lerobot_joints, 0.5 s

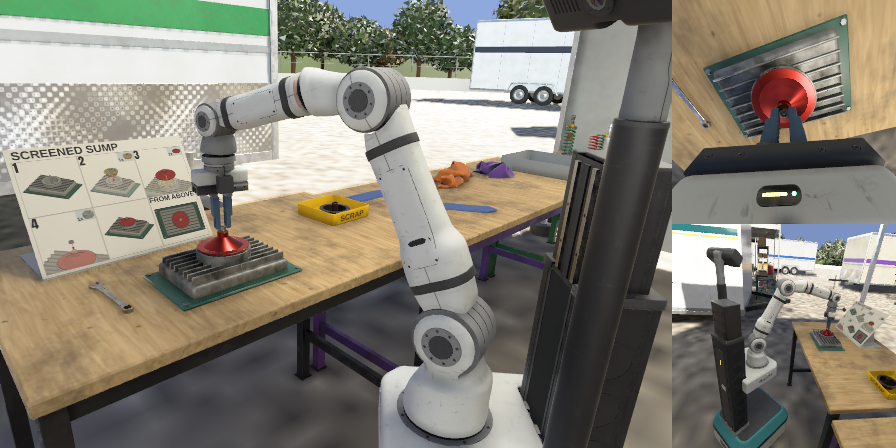R joints 29 20 85 0 75 26, 532 -265 127, 0 0 -100, -82 -58 1, 12. Torso joints 302. Base. Camera 213 685 461, 7 -94 -32, -100 -8 3
{"j1.pos": 29.2, "j2.pos": 20.5, "j3.pos": 85.1, "j4.pos": -0.3, "j5.pos": 74.6, "j6.pos": 25.7, "grip.pos": 11, "t1.pos": 301.6, "forward.pos": 0.0, "left.pos": 0.0, "turn_left.pos": 0.0}

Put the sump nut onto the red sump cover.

{"j1.pos": 29.2, "j2.pos": 20.6, "j3.pos": 85.2, "j4.pos": -0.2, "j5.pos": 74.5, "j6.pos": 87.8, "grip.pos": 0, "t1.pos": 301.5, "forward.pos": 0.0, "left.pos": 0.0, "turn_left.pos": 0.0}
